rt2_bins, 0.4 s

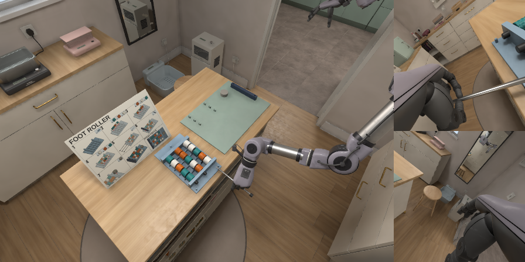R 487 -386 1201, 0 0 -100, 100 0 0, 96, tips 15 -12 123, 26 105 124, 5 106 125, -16 106 122, -40 102 103. L 329 613 873, -1 0 -100, 27 -96 0, 0, tips 15 -36 108, 21 -54 109, 5 -45 64, -12 -42 57, -28 -39 52. Base. Camera 228 1024 1837, 38 -44 -81, -76 -65 0

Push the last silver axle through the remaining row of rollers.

0 128 128 128 128 128 128 0 128 128 128 128 128 128 128 128 128 128 128 128 128 128 128 138 128 127 128 128 128 255 128 128 128 128 128 128 128 128 128 128 128 128 128 128 128 128 128 128
